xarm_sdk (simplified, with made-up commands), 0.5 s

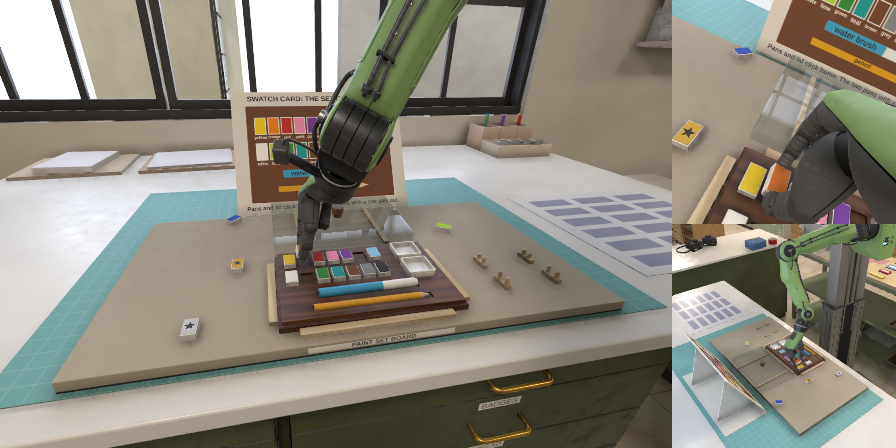R 187 -566 68, 22 8 -97, 6 -100 -7, 15, tips 16 26 124, 16 66 125, 7 45 63, -11 43 56. Camera 191 -94 337, -11 -89 -44, -99 11 1
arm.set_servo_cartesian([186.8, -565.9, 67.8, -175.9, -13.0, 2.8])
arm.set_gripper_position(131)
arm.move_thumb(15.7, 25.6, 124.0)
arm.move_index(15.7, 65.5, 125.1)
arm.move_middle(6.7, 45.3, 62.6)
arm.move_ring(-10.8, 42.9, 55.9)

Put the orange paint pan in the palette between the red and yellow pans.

arm.set_servo_cartesian([184.8, -565.6, 68.8, -175.6, -13.0, 2.9])
arm.set_gripper_position(0)
arm.move_thumb(17.0, 37.5, 121.1)
arm.move_index(17.2, 53.6, 122.0)
arm.move_middle(6.8, 44.5, 63.2)
arm.move_ring(-10.8, 43.0, 55.8)
